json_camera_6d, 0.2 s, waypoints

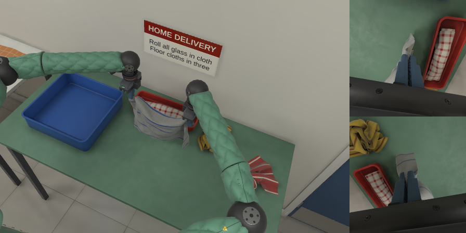R 71 31 1274, -8 63 78, -47 66 -58, 3. L -205 -98 1349, -8 62 78, 47 -66 58, 3. Camera 2140, 8 -62 -78
{"right": {"position": [0.071, 0.031, 1.274], "rotation": [0.880, 0.409, -0.241, -0.468, 0.664, -0.583], "gripper": 0.003}, "left": {"position": [-0.205, -0.098, 1.349], "rotation": [-0.880, -0.411, 0.239, 0.468, -0.665, 0.582], "gripper": 0.003}}

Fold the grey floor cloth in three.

{"right": {"position": [0.071, 0.031, 1.274], "rotation": [0.880, 0.410, -0.241, -0.469, 0.664, -0.583], "gripper": 0.003}, "left": {"position": [-0.205, -0.098, 1.349], "rotation": [-0.880, -0.411, 0.238, 0.468, -0.665, 0.582], "gripper": 0.003}}
